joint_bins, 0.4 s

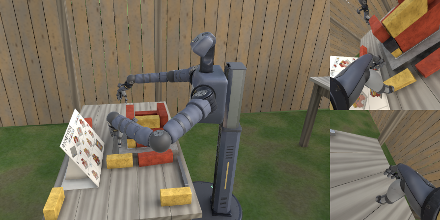R joints 56 55 -57 69 42 -64 55, 643 -515 109, 0 0 -100, 78 -63 0, 72, tips 15 3 124, 21 90 125, 4 90 125, -12 91 122, -28 92 108. L joints 69 54 -75 98 102 -61 -42, 515 176 159, 0 -1 -100, -19 98 -1, 72, tips 15 -3 125, 21 -91 126, 4 -90 126, -12 -91 122, -28 -93 108. Torso joints 647. Base. Camera 199 1432 951, 5 -90 -43, -100 -5 0

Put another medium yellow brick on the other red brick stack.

128 128 128 128 128 128 128 192 128 128 128 128 128 128 128 128 128 128 128 128 128 128 128 112 123 126 113 125 137 109 194 128 128 128 128 128 128 128 128 128 128 128 128 128 128 128 128 128 128 128
